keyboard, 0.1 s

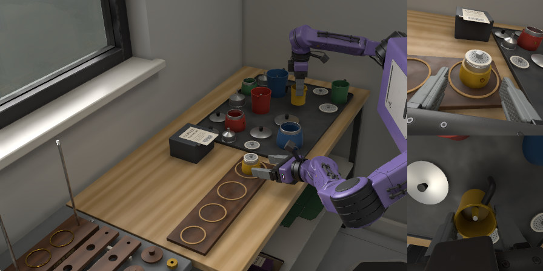R 329 841 1683, 1 100 0, 11 0 99, 58. L 150 887 1245, -71 31 64, 67 0 74, 78. Camera 940, -2 52 85, 100 5 0

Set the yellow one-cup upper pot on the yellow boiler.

R> a9 r6 s18 q9 x10
